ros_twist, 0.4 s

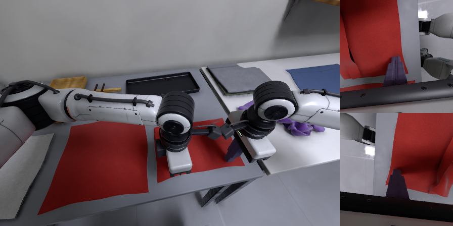R 347 -199 24, 0 0 -100, 98 19 0, 0. L 315 -12 24, 0 0 -100, -98 -18 0, 0. Base. Head 0 48. Camera 149 0 468, 67 0 -74, 0 -100 0

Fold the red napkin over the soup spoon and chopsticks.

right_twist: {linear: {x: 0.014, y: 0.004, z: 0.011}, angular: {x: 0.00, y: 0.00, z: 0.00}}
right_gripper: {position: 0.040}
left_twist: {linear: {x: 0.014, y: 0.002, z: 0.011}, angular: {x: 0.00, y: 0.00, z: 0.00}}
left_gripper: {position: 0.040}
cmd_vel: {linear: {x: 0.000, y: 0.000}, angular: {z: 0.000}}
head: {pan: 0.00, tilt: 0.00}
